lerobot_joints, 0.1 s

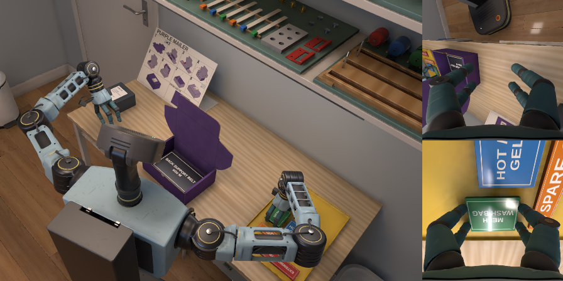R joints 99 73 -114 99 -90 74 42, 454 -389 800, 0 0 -100, -96 29 0, 82, tips 19 -49 131, 19 50 131, -19 50 131, -19 -49 132. L joints 79 69 -68 75 -66 106 82, 459 378 947, -17 -48 -86, 29 81 -51, 61, tips 19 39 131, 19 -38 131, -19 -38 131, -19 38 131. Torso joints 615. Base. Camera -404 -378 2031, 65 23 -73, 41 -91 8
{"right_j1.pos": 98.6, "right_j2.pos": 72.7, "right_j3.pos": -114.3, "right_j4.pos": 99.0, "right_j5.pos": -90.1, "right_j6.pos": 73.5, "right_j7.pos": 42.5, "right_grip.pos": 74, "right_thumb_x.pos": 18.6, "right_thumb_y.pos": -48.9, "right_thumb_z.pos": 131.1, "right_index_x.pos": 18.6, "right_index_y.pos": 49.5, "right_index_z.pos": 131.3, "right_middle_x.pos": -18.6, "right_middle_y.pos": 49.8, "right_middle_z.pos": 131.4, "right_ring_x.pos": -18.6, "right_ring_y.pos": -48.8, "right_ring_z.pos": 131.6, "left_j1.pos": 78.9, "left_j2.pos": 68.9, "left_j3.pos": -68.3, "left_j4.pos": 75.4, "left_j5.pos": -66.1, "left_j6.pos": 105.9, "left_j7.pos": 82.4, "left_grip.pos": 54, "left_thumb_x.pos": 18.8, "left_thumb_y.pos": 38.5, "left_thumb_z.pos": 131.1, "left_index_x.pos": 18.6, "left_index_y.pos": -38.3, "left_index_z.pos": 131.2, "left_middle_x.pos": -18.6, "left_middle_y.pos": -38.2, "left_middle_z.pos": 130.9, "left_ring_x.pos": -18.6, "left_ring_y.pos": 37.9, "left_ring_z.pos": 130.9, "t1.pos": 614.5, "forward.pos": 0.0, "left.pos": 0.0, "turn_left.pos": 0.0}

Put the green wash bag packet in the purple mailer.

{"right_j1.pos": 100.6, "right_j2.pos": 73.7, "right_j3.pos": -113.1, "right_j4.pos": 100.2, "right_j5.pos": -89.5, "right_j6.pos": 76.6, "right_j7.pos": 42.6, "right_grip.pos": 60, "right_thumb_x.pos": 18.6, "right_thumb_y.pos": -30.8, "right_thumb_z.pos": 131.3, "right_index_x.pos": 18.6, "right_index_y.pos": 21.8, "right_index_z.pos": 130.1, "right_middle_x.pos": -18.6, "right_middle_y.pos": 22.0, "right_middle_z.pos": 130.3, "right_ring_x.pos": -18.6, "right_ring_y.pos": -22.8, "right_ring_z.pos": 130.4, "left_j1.pos": 78.9, "left_j2.pos": 68.9, "left_j3.pos": -68.3, "left_j4.pos": 75.4, "left_j5.pos": -66.1, "left_j6.pos": 105.9, "left_j7.pos": 82.4, "left_grip.pos": 55, "left_thumb_x.pos": 18.8, "left_thumb_y.pos": 39.0, "left_thumb_z.pos": 130.9, "left_index_x.pos": 18.6, "left_index_y.pos": -38.4, "left_index_z.pos": 131.1, "left_middle_x.pos": -18.6, "left_middle_y.pos": -38.3, "left_middle_z.pos": 130.9, "left_ring_x.pos": -18.6, "left_ring_y.pos": 37.2, "left_ring_z.pos": 131.0, "t1.pos": 614.5, "forward.pos": -0.1, "left.pos": 0.2, "turn_left.pos": 0.0}
